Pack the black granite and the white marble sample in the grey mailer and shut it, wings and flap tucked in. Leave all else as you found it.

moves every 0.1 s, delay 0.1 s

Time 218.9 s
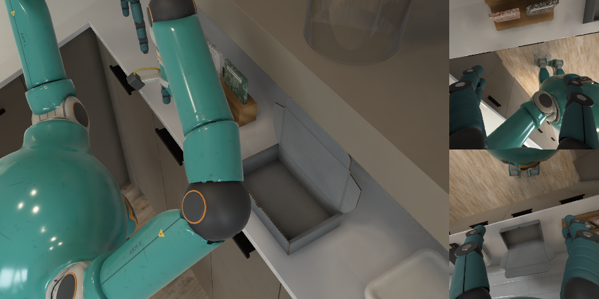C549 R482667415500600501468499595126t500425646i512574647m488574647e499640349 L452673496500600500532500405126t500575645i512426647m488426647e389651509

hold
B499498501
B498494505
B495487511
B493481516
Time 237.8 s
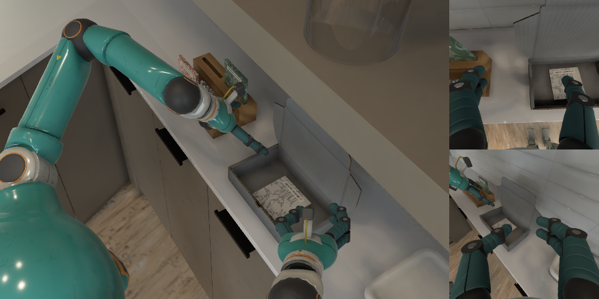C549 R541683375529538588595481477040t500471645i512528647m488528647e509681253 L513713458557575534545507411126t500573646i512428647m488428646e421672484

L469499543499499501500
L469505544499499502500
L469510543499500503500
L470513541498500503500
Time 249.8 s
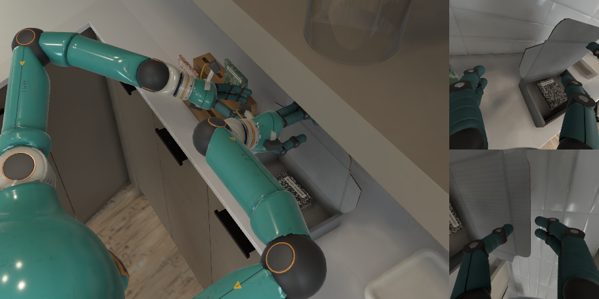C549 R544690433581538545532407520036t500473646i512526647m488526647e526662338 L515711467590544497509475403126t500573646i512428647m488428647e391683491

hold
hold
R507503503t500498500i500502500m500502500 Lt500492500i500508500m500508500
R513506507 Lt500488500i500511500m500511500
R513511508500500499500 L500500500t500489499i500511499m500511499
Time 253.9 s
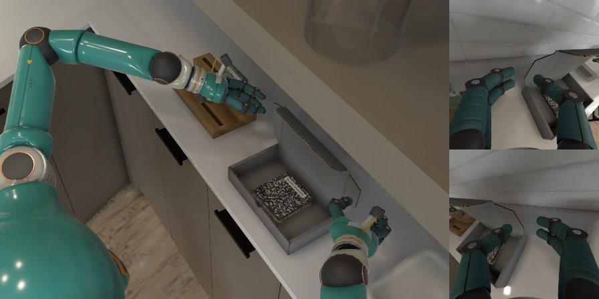C549 R569709394535543584583527452040t500471645i512528646m488528646e530689274 L521711472590543493505474404030t500524645i512477647m488477647e395683491

hold
R500500500
hold
R500500501t500504500i500496500m500496500 L501500499
R501502508502499498500i500495500 L508501497500501498500
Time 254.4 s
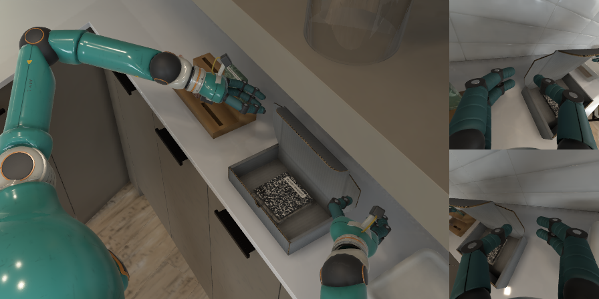C549 R569709395535542584584526452040t500471645i512528646m488528646e530689274 L521711472590543493505474404030t500524645i512477647m488477647e395683491

R502503516504499495500t500504500m500496500 L516503495501502496500
R502505522506499493500i500498500m500499500 L523505492502502495500
R500505524506498492500t500507498i500495499m500495499 L524505489503501494500
R494505522505500491500t500501500i500499500m500499500 L519505486505499493500
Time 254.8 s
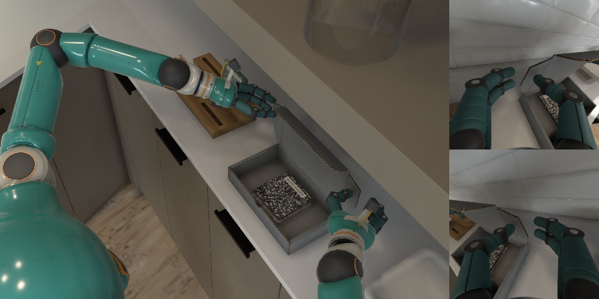C549 R570711402536534587586523455031t500476645i512524646m488524646e533693278 L529713469592537492501475403030t500524645i512477647m488477647e401684492

R490504518504504490500t500505499i500496499m500496499 L512503485506495493500
R491503514501512491500t500497502i500501501m500501501e511533521 L508502487508488495500
R496501511499520492500t500497501e513539533 L508502492509480498500
R499501509496525494500e513539547 L508502494508476502500
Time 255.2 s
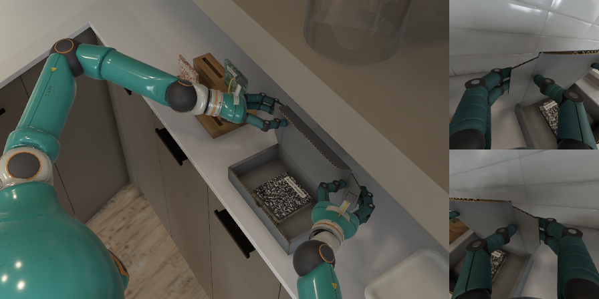C549 R567712409549527583583512446027t500478645i512522646m488524647e537703285 L534714464595530506511485402031t500524645i512477647m488476647e410692493

R499500508493527496500i500501500m500498500e510536561 L508501495507474505500m500502499
R497500508492526498500m500496499e506529566 L507501494506474507500m500504499
R495500508491523499500m500495499e501522565 L506502493505477509500t500500501m500506499
R492500507492518500500e497514556 L503501490504482508500i500502500m500504499
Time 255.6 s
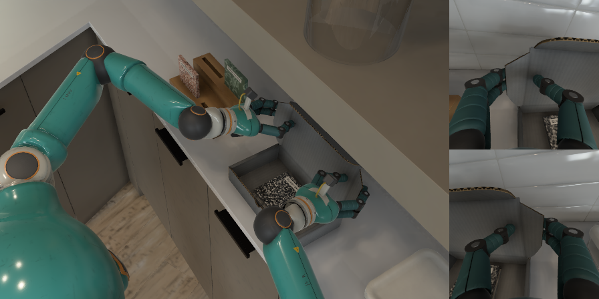C549 R567712412577529557558503419032t500476645i512524647m488526647e541718308 L537714462584534542546496411032t500523645i512476647m488473647e428693488

R488499507494513500500m500494498e496505542 L501500487503487506500t500498500i500504499m500506499
R484499507497506500500i500498499 L500500483501494504500i500505499
R481498508499499501500m500493498 L499498481500501502500i500503499m500505499
R481498508501494501500i500497499m500491498 L499498480499506500500t500502500m500504499
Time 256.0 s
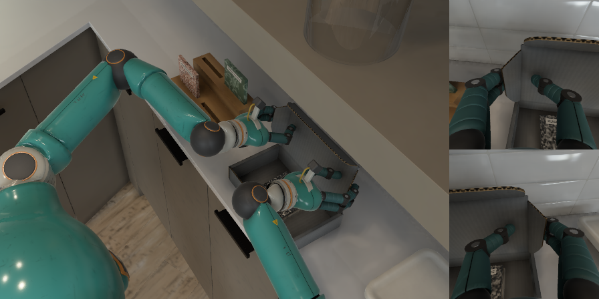C549 R563712414584533542545498411033t500476645i512525647m488527647e540721325 L536714458574538555559502419029t500520644i512476647m488473648e442691481

R483497508502492501500m500490498 L500497481498507499500t500503501i500503499m500504499
R488498507501493501500i500494499m500490498 L501498486498506499500t500504501i500504499m500505499
R492499506500495501500i500492499m500490498 L502499490499505500500i500507499m500506499
Ri500491498 L502500495499504500500i500509498m500507498
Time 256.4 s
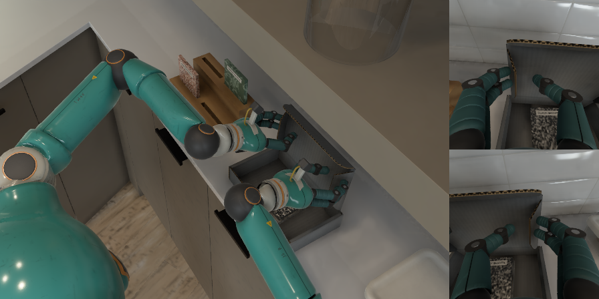C549 R557711416580533550552501415032t500476645i512527647m488523647e540723326 L536713452579538548553499415034t500523645i512471648m488473647e442691481

R498500503500498500500 L501500497i500510498
Ri500493498m500496499 Li500510498m500505499
Rm500498499 Li500509498m500504499
Ri500495499
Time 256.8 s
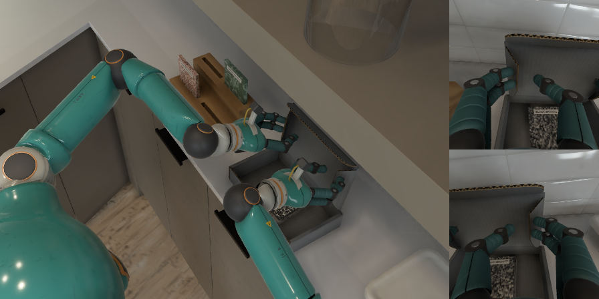C549 R557711417579533551554502416028t500476645i512523646m488519646e540723326 L536713451580538546551498414031t500524645i512475647m488478646e441691481

Rm500500499 Li500508498m500502500
Rm500501500 Lm500501500
R500501499499498500500m500502500 L499501500m500500501
R502500492500496501500m500504501 L493500505500504500500i500507498m500499500
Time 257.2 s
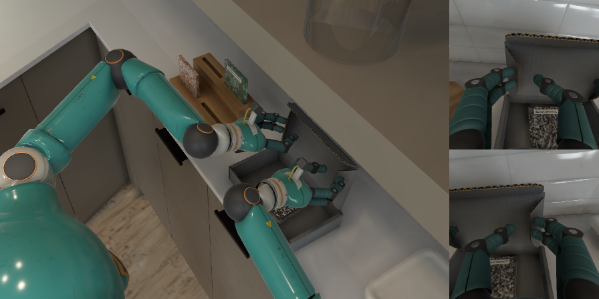C549 R557711417579533551554502416028t500476645i512522646m488519645e540723326 L536713451580538546551498414029t500524645i512477647m488480646e441691481

R504500483499492501500e502507470 L486499511500508501500m500498500
R504499473496487499500i500498500m500503501e501507455 L478498516502514504500m500498500
R504498466490482497500e500497442 L472497517506519507500i500503499
R503497464484477494500i500502501e498482435 L469496518511523511500i500501499
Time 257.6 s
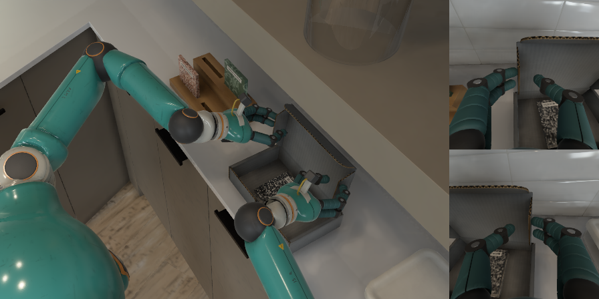C549 R558711408571535561565498424028t500476645i512519646m488522646e540725314 L529712456585540535537501407027t500524645i512482645m488478646e430690487

R504496467481475492500i500503501 L472495518515525514500i500496501e440478507
R508496477480476492500i500503500 L483496518515525514500i500495502e455480501
R513495487481477493500i500503500 L494495518514525513500i500495502m500499500e472487499
R516498493481477493500 L501498518514524514500e487492499
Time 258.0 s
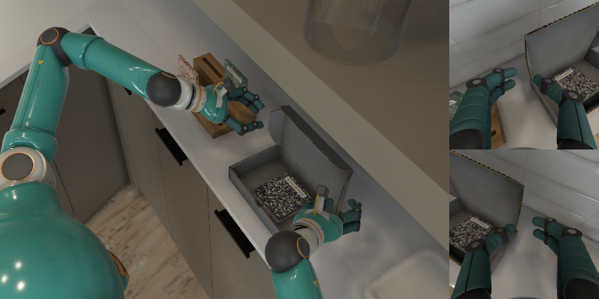C549 R560709396553547571585472455029t500476645i512522646m488523646e538715290 L520711463585552513500525403029t500524645i512479646m488478646e406683491

R517496496481476493500 L505497517515524513500
R516497498480476493500 L506497515515525513500
R516497505479475492500 L512498512516526515500
R516498518476472490500 L523498506518529516500
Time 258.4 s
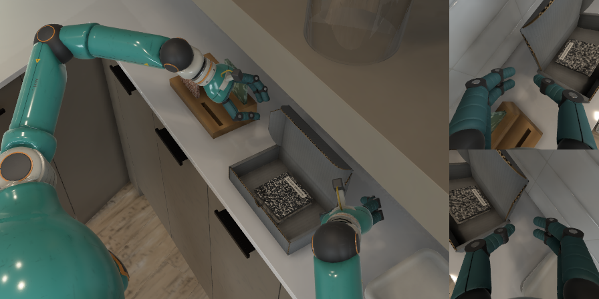C549 R566708395534563570590456497030t500476645i512523646m488523646e538707288 L521710470575566497461540417030t500524645i512478647m488477646e405680490

R512498527477471489500 L529500498518531516500
R504499528481473490500 L527500492516528512500
R496499522488478491500 L518499487512523506500
R487499514496484493500 L507499482508516499500
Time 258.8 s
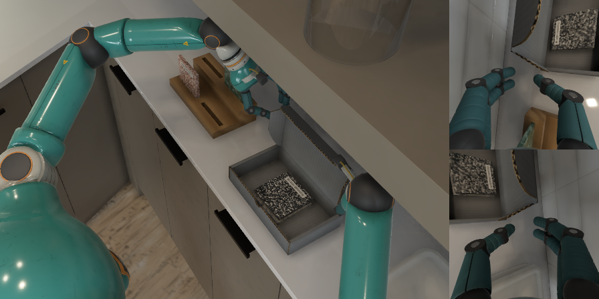C549 R570708405517579558575451545030t500476645i512523646m488523646e542701308 L532710468556582487424545452030t500524645i512478647m488477646e425679486

R482501509501489496500 L499500480505511495500
R481502505502491498500 L495502480504509494500
R482502501501494499500 L492502482502506495500e488499504
R483502496 L487503486501503498500e485497504
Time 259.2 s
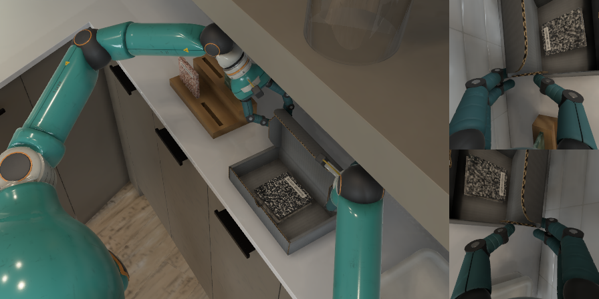C549 R563708408512579560563447557030t500476645i512523646m488523646e542702312 L532710460558579483420552469030t500524645i512477647m488477646e427680485

R484505493 L484505488
R484508491 L483509488
R485512490 L483514488
R485517490 L483518489i500503499
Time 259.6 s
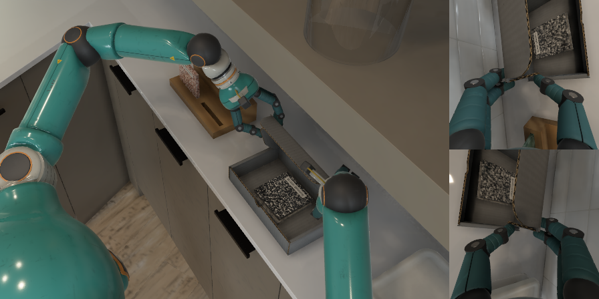C549 R556711405512579561562447557030t500476645i512523646m488523646e542703308 L525713455559579483421553471032t500524645i512474647m488477646e421679487

R485520491 L484521491i500504499
R486521492 L486522491t500499500i500505498
R488520492 L488521492i500506498
R489518493 L489519493
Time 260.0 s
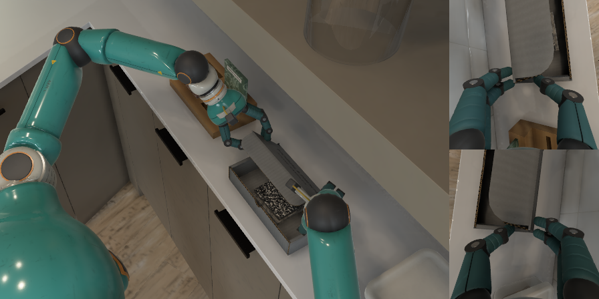C549 R550720402512579560563447557030t500476645i512523646m488523646e541707301 L519721451559579483421553471032t500524646i512474647m488477646e415681489

R491514495 L491516495i500506499
R494510497 L494513496
R497507498 L497509498i500506500
Rt500501500 L499505499m500502501
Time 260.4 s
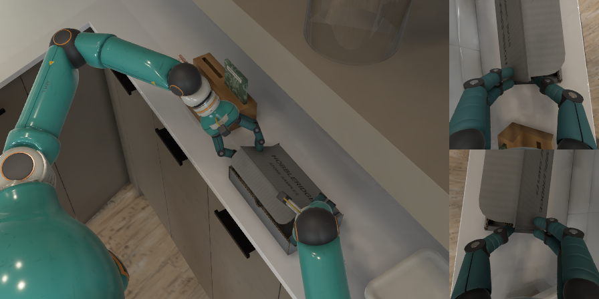C549 R546725400512579560562447557031t500475646i512523646m488523646e540710297 L515727449559579483421554471032t500524646i512476646m488475646e413683490

hold
Li500505499m500503500
hold
L500500500500500500500
Lm500504500
hold
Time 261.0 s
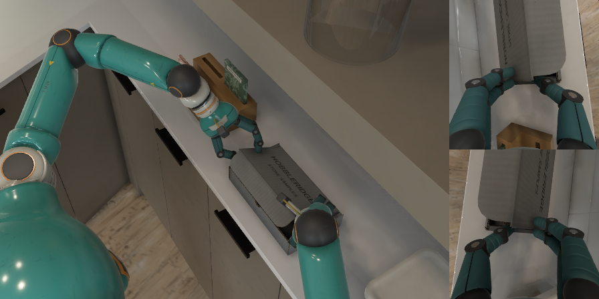C549 R546726399512579560563447557031t500475646i512523646m488523646e540711296 L515727449560578483421554471031t500524646i512477647m488476647e412683490

Rt500502499 Lm500504499
R500499499t500495499i500506500m500506500 Lt500502499i500501499m500500499
R501496497 Lt500503500i500500499
R501491493499500501500t500494500 Lt500503500
R497482488498501502500t500496500i500502500 Lt500503500i500500499m500500499
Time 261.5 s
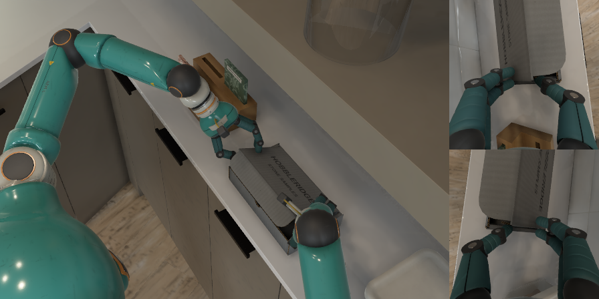C549 R546725398512579560563447557039t500471645i512528646m488527646e540710296 L515727449560578483421554471033t500526645i512476646m488476647e412683490

R490474487496503504500t500497500 Li500499500
R482470494493505506500t500499500 Lm500499500
R476474506491507508500t500501500
R473487523491507509500
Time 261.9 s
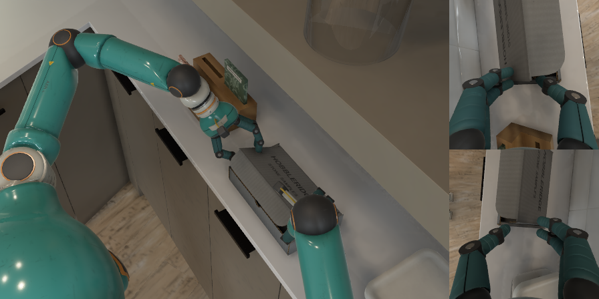C549 R541714395509584554569456557043t500468645i512529646m488529646e541704298 L515727449559579483421554471036t500528645i512475646m488475646e412683490

R472499536491507508500 Li500499500
R472505542491506508500
R474506540492506508500 L500501501
R478509532493505506500 L499501503t500498500i500502500m500502500
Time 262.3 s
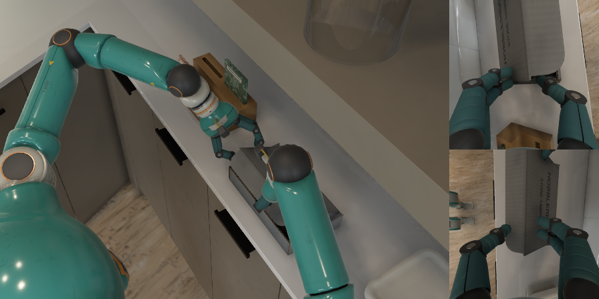C549 R529713410502591542579473555042t500470645i512529646m488529646e542698320 L515727449559579483421554471037t500528645i512474646m488474646e412683490

R483511523495504504500 L500500507499499501500t500495499i500504499m500504499
R489510514497503503500 L503496515497496502500
R494507507 L512493523495492503500t500498500i500503500m500502500
R498504502 L527490527491486505500t500502501i500498501m500497501
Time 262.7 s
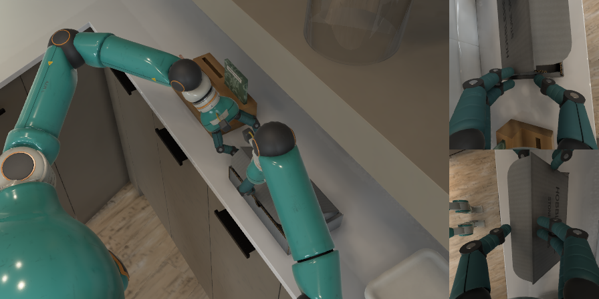C549 R523717418499594535584482551043t500470645i512529646m488530646e539698334 L516726453558579483421551466031t500524644i512476646m488477646e412684491

R499503500500500501500 L539490526487482507500t500503501
L543494516486479507500
R501501500 L542499505486478508500e542496484
Rm500498500e500497499 L539504496486478508500
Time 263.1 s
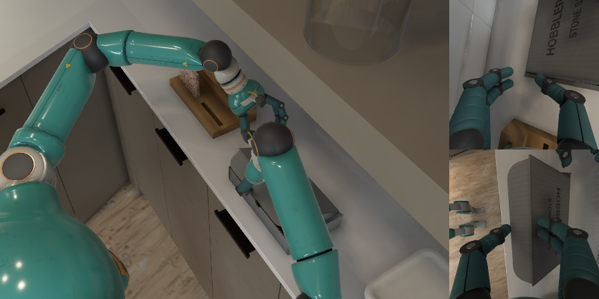C549 R522718419499594535584482551043t500470645i512529646m488530646e539698335 L532723462555582483430534437035t500527645i512474647m488474647e424684488

L536509489487479507500
L531514482489483505500
L524518480492487504500
L513517483496492503500
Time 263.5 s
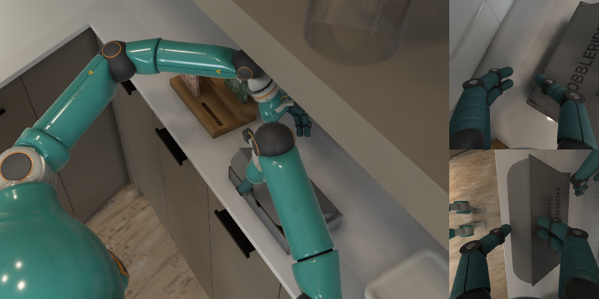C549 R522718419498594535584482551043t500470645i512529646m488530646e539697334 L546728457551584483448514416036t500527645i512474647m488474647e441684480

Rm500497500 L504514488498496501500
L499510494
L498506498
Rm500497500 L498505499
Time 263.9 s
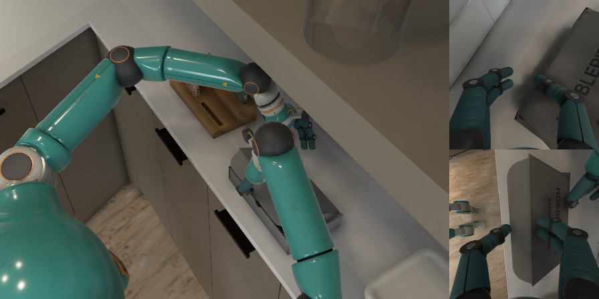C549 R522718419499594535584482551043t500470645i512529646m488530647e539697334 L548733452551585483453511413034t500525645i512474647m488474647e445686477

hold
Lt500504501
hold
Lt500505502
Rm500496500 Lt500506502
R501501501
R503502503 Lt500506502
R506504506499500501500 Lt500507502
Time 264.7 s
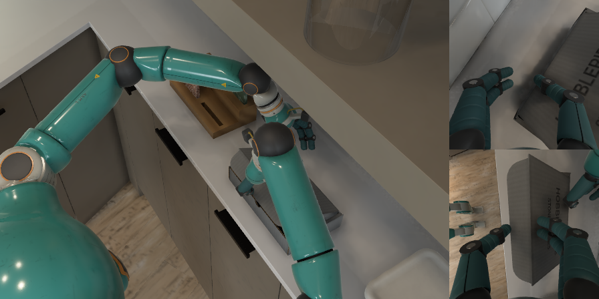C549 R522718419499594535584482551042t500470645i512529646m488529647e539697334 L548733452551584483453511412034t500525645i512474647m488474647e445686478

R508507507
R508509507500501499500m500499500 Lt500508501
R508509505502501498500m500500499
R508509505502500497500m500501500 Lt500508501
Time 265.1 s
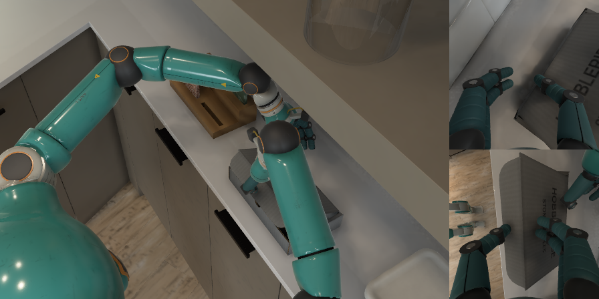C549 R525720421499594535584482551042t500469645i512529646m488527647e539698336 L548733452551584483453511412034t500525645i512474647m488474647e445686478

R508510504502500497500t500503500
R507510504503501496500t500502500i500499500m500499500 Lt500509502
R506511503504501495500t500506499i500496499m500496499
R505511503504500493500
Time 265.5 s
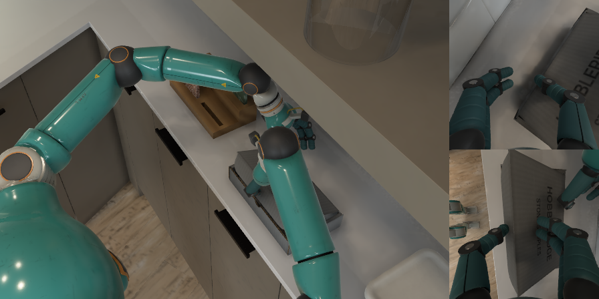C549 R527723422503593537583477550045t500466646i512529646m488528646e539701335 L548733452551584483453511412035t500526645i512474647m488474647e445686478

R502512501505500491500t500508499m500497500 Lt500509502
R501513500506501490500t500509499m500499501
R501512500506501492500m500500501 Lt500510502
R502509501504501494500t500508498
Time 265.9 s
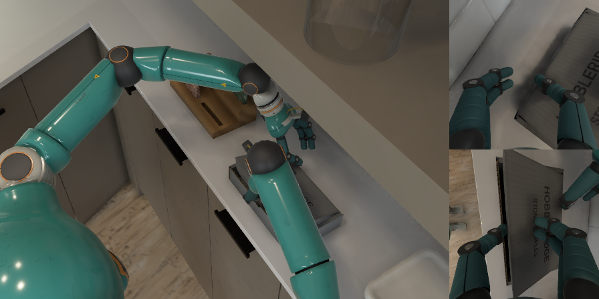C549 R527727423514589544580464549043t500465646i512525646m488525646e540703331 L548733452551584483453511412035t500526645i512474647m488474647e445686478

hold
R503503502t500507499
Rm500499500
R503503502501500500500 Lt500511502
hold
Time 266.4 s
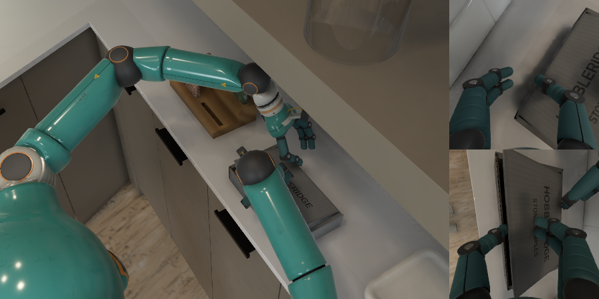C549 R527729422518587546578458547042t500466645i512525646m488525646e540704330 L548733452551584483453511412035t500526645i512474647m488474647e445686478

hold
R500502500499501501500t500504499m500499500
R495500497499501502500t500501500
R490498495498500503500t500499500i500501500m500500499 Lt500511501
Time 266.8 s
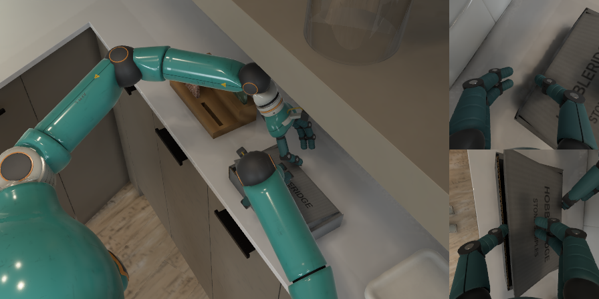C549 R527729422518587546578459547042t500467645i512525646m488527646e540704330 L548732452551584483453511412035t500526645i512474647m488474647e445686478

R487497493498500504500t500497500i500503500m500500499 Lt500511501
R487499493498500505500i500504500m500501499
R491502495497500505500t500499500
R494507496497500505500t500501500m500497500
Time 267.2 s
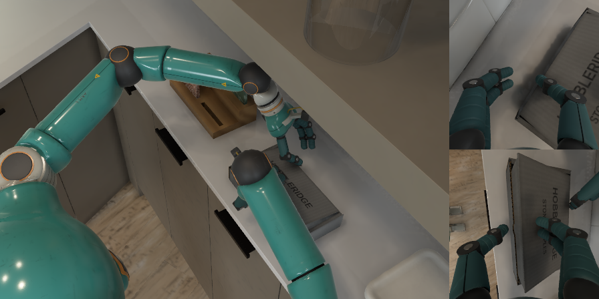C549 R522728420513589544580464548048t500464645i512528646m488532646e540704330 L548733453551584483453511412037t500528645i512474647m488474647e445686478

R496510498497500505500
R497512498497500504500m500493500 L498503499t500509502
R498512499498500504500m500491499 L498500499
R499511499498500503500m500491499 L499495500
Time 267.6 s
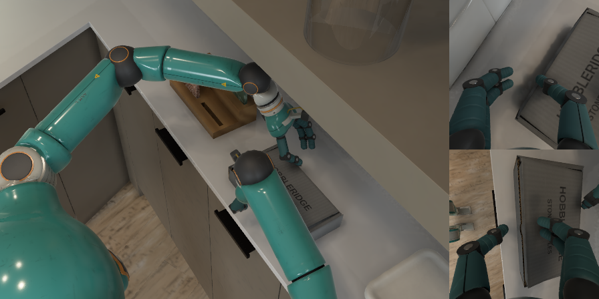C549 R520731418508591541582471549050t500465645i512529646m488534646e540705331 L548733453551584483453511412037t500528645i512474647m488474647e445686478

R500508500 L500491501t500507501
Rm500494499 L500490502t500503501
L500491503t500494499
Lt500492499
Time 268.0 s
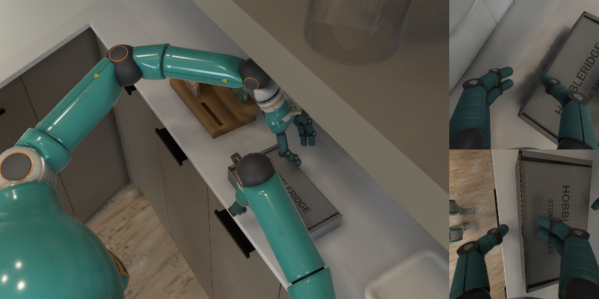C549 R519733418506592540583473550048t500465645i512529646m488530646e540707330 L548730453550585483453511413045t500536647i512474647m488474647e445685477

hold
Rm500494500 L500500500t500496499
hold
R500502500t500497500i500504500m500498500 L500498500t500503500i500496500m500496500
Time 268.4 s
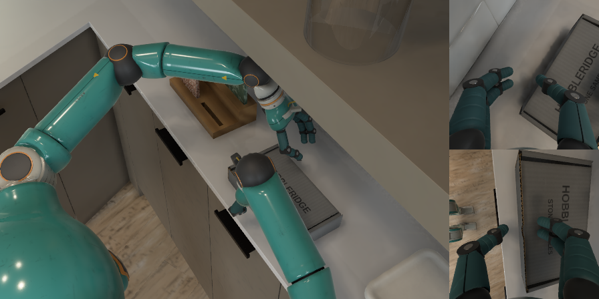C549 R520733418506592540582473550047t500465645i512529646m488530646e540707331 L548728453550585483453511413037t500528646i512474647m488474647e445684477

R500496499t500489500i500515501m500511501 L500491500t500512500i500487500m500487500
R500487498t500487500i500517501m500517501 L497483500t500520500i500480500m500479500
R500476490m500518500 L485476501t500517500i500482500
R498471479i500507500m500510500e502482486 L470473501
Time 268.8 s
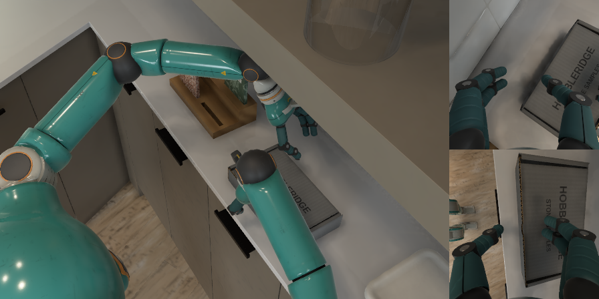C549 R519730417506592539583474550070t500455645i512543647m488541647e540706331 L547723454550585483453511413065t500542646i512460647m488460647e445683477

R497470468e503482476 L458474501
R496472461m500501500e503485470 L450477501t500502500
R496474458e502486467 L448479502
R496475459 L449481502
